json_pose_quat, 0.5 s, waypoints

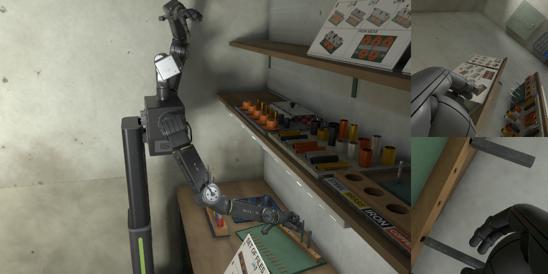R 614 -319 901, 74 -49 -46, 54 84 -4, 24, tips 13 21 104, 20 57 105, 6 57 105, -8 34 55, -18 33 50. L 181 -84 1789, 30 -53 -80, -18 79 -59, 81, tips 13 10 103, 18 -89 104, 3 -90 105, -11 -90 102, -24 -88 86. Base. Camera -72 -1580 1816, 19 93 -32, 98 -20 -2
{"right": {"position": [0.614, -0.319, 0.901], "rotation": [0.496, 0.231, 0.822, -0.161], "gripper": 0.024, "thumb": [0.013, 0.021, 0.104], "index": [0.020, 0.057, 0.105], "middle": [0.006, 0.057, 0.105], "ring": [-0.008, 0.034, 0.055], "little": [-0.018, 0.033, 0.050]}, "left": {"position": [0.181, -0.084, 1.789], "rotation": [0.115, -0.135, 0.938, -0.298], "gripper": 0.081, "thumb": [0.013, 0.010, 0.103], "index": [0.018, -0.089, 0.104], "middle": [0.003, -0.090, 0.105], "ring": [-0.011, -0.090, 0.102], "little": [-0.024, -0.088, 0.086]}, "base": [0.000, 0.000, 0.000]}

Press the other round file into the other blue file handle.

{"right": {"position": [0.622, -0.324, 0.889], "rotation": [0.494, 0.230, 0.822, -0.162], "gripper": 0.008, "thumb": [0.013, 0.028, 0.105], "index": [0.020, 0.048, 0.105], "middle": [0.006, 0.047, 0.105], "ring": [-0.009, 0.034, 0.055]}, "left": {"position": [0.182, -0.084, 1.789]}}
